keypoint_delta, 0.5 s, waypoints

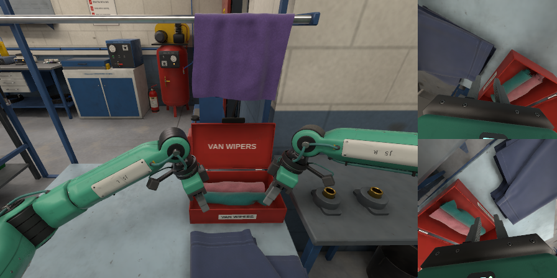R 179 442 412, -34 94 -1, -38 -14 -91, 30. L -18 447 393, 32 95 -3, -29 13 95, 30. Base. Head 0 30. Camera 605, 0 51 86, 100 0 0

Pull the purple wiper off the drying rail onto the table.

R515477501468494466438461502 L479477497531493453555460477 B500500500 E500500
